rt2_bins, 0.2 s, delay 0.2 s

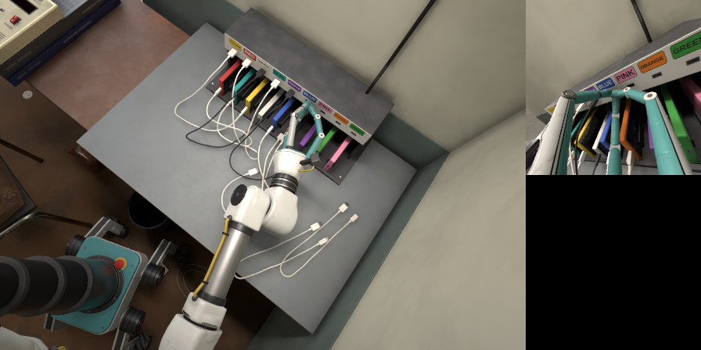R 620 -488 146, 100 3 -6, -4 -46 -89, 0, tips 0 -6 197, 0 -2 195, -1 7 198. Base. Camera 180 -464 841, 32 3 -95, 33 -94 8

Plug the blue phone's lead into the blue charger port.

0 128 128 128 128 128 128 255 128 121 131 136 133 133 120 133 133 128 128 128
